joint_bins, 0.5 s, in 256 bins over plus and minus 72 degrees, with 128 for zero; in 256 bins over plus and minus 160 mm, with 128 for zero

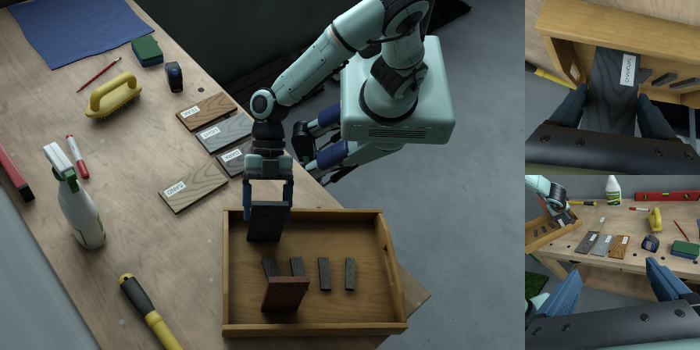R joints -26 -22 -12 137 48 34 82, 245 -39 261, 37 80 -48, 91 -41 3, 94. L joints 38 8 7 118 88 -55 -48, 213 572 96, -11 77 -63, -99 -14 1, 72. Torso joints 270. Camera 253 1070 911, -2 -59 -81, -99 -10 10

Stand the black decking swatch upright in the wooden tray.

128 128 128 128 128 128 128 255 128 128 128 129 128 128 129 254 128
